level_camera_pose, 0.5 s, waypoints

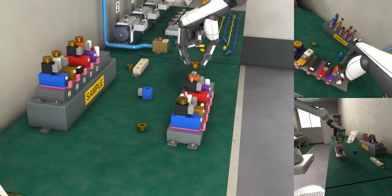R 149 373 1093, 0 100 1, -97 0 25, 9, tips 21 45 176, 22 86 178, 9 64 89, -14 60 80, -31 59 72. Base. Camera 517, 1 41 91, 100 -2 0
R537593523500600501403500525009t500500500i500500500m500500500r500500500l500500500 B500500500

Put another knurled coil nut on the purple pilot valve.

R537594523500600500403500525000t503512497i502489496r499501499l501500500
